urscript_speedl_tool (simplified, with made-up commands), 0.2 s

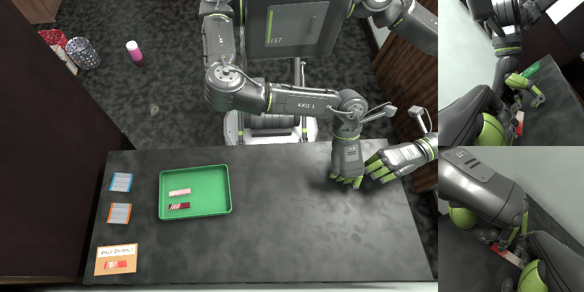R 289 734 270, 1 100 7, 14 6 -99, 22, tips 17 21 106, 17 72 107, 6 44 74, -10 40 66, -21 39 60. L 331 709 260, -57 80 -18, 76 60 24, 0, tips 21 -44 80, 18 -46 124, 6 -43 74, -10 -40 67, -22 -39 60. Base. Camera 1512, -8 89 45, 100 9 0

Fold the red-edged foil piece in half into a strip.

right: speedl(in_tool([0.000, 0.000, 0.000, 0.00, 0.00, 0.00]), a=5)
right: rq_move(189)
right: set_thumb([0.000, 0.000, 0.000])
right: set_index([0.000, 0.000, 0.000])
right: set_middle([0.000, 0.000, 0.000])
right: set_ring([0.000, 0.000, 0.000])
right: set_little([0.000, 0.000, 0.000])
left: speedl(in_tool([-0.011, 0.001, 0.009, 0.00, 0.00, 0.00]), a=5)
left: rq_move(255)
left: set_thumb([0.000, 0.000, 0.000])
left: set_index([0.000, 0.000, 0.000])
left: set_middle([0.000, 0.000, 0.000])
left: set_ring([0.000, 0.000, 0.000])
left: set_little([0.000, 0.000, 0.000])
set_base([0.000, 0.000, 0.00])
